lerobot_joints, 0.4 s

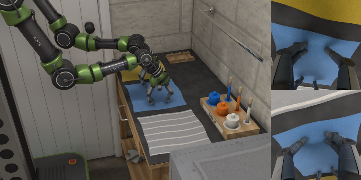R joints -7 15 82 -14 -59 -159, 623 -177 822, -1 0 -100, -98 19 1, 44, tips 0 -31 146, 12 30 147, -12 30 147. L joints -26 24 68 -22 -59 -143, 627 -5 823, -1 0 -100, 100 9 -1, 43, tips 0 31 145, 12 -30 147, -12 -30 147. Torso joints 658. Base. Camera 279 -1359 1649, 16 83 -53, 97 -22 -5
{"right_j1.pos": -7.1, "right_j2.pos": 14.9, "right_j3.pos": 81.5, "right_j4.pos": -13.6, "right_j5.pos": -59.1, "right_j6.pos": -158.8, "right_grip.pos": 35, "right_thumb_x.pos": 0.0, "right_thumb_y.pos": -31.2, "right_thumb_z.pos": 145.8, "right_index_x.pos": 11.5, "right_index_y.pos": 30.0, "right_index_z.pos": 146.8, "right_middle_x.pos": -11.5, "right_middle_y.pos": 30.2, "right_middle_z.pos": 147.1, "left_j1.pos": -25.9, "left_j2.pos": 23.9, "left_j3.pos": 68.4, "left_j4.pos": -22.3, "left_j5.pos": -59.2, "left_j6.pos": -143.2, "left_grip.pos": 34, "left_thumb_x.pos": 0.0, "left_thumb_y.pos": 30.7, "left_thumb_z.pos": 145.5, "left_index_x.pos": 11.5, "left_index_y.pos": -29.7, "left_index_z.pos": 146.8, "left_middle_x.pos": -11.5, "left_middle_y.pos": -29.7, "left_middle_z.pos": 146.8, "t1.pos": 658.3, "forward.pos": 0.0, "left.pos": 0.0, "turn_left.pos": 0.0}

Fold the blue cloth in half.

{"right_j1.pos": -7.2, "right_j2.pos": 14.9, "right_j3.pos": 80.4, "right_j4.pos": -13.9, "right_j5.pos": -58.1, "right_j6.pos": -158.4, "right_grip.pos": 35, "right_thumb_x.pos": 0.0, "right_thumb_y.pos": -31.3, "right_thumb_z.pos": 145.7, "right_index_x.pos": 11.5, "right_index_y.pos": 30.1, "right_index_z.pos": 146.7, "right_middle_x.pos": -11.5, "right_middle_y.pos": 30.3, "right_middle_z.pos": 147.1, "left_j1.pos": -25.8, "left_j2.pos": 24.0, "left_j3.pos": 67.7, "left_j4.pos": -22.4, "left_j5.pos": -58.6, "left_j6.pos": -143.1, "left_grip.pos": 34, "left_thumb_x.pos": 0.0, "left_thumb_y.pos": 31.2, "left_thumb_z.pos": 145.3, "left_index_x.pos": 11.5, "left_index_y.pos": -29.6, "left_index_z.pos": 146.6, "left_middle_x.pos": -11.5, "left_middle_y.pos": -29.6, "left_middle_z.pos": 146.6, "t1.pos": 658.3, "forward.pos": -0.1, "left.pos": 0.0, "turn_left.pos": 0.0}
